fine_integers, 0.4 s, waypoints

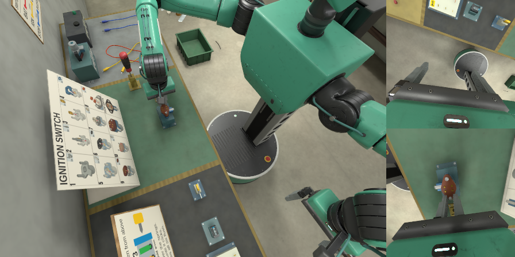R 505 -170 86, 0 0 -100, 99 -13 0, 14. L 372 422 255, 0 0 -100, 0 -100 0, 110. Base. Camera 631 279 765, -24 -37 -90, -87 49 3
50548,-16968,8617,23561,20769,-56,1446,37179,42232,25465,31400,12,-36,11000,0,0,0

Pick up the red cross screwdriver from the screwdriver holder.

51804,-18818,12617,23583,20759,15,1446,37197,42222,25456,31408,13,-22,11000,-10,15,2
